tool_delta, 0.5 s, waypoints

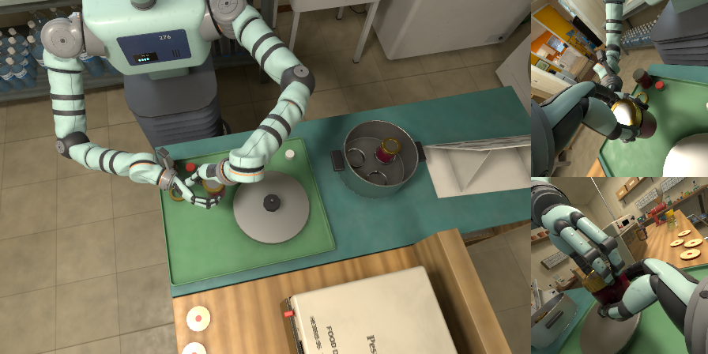R -113 925 359, 94 21 27, 27 0 -96, 50, tips 14 6 105, 17 69 105, 4 69 105. L -112 881 361, 1 100 3, 99 0 -16, 50, tips 18 -8 105, 16 -71 105, 2 -71 105. Base. Camera 1085, 3 92 39, 100 -3 0

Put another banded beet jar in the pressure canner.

R501499500501500500485t502535492i499477495m500488498 L500500500500501509485t490476495i500516498m502508498 B500500500
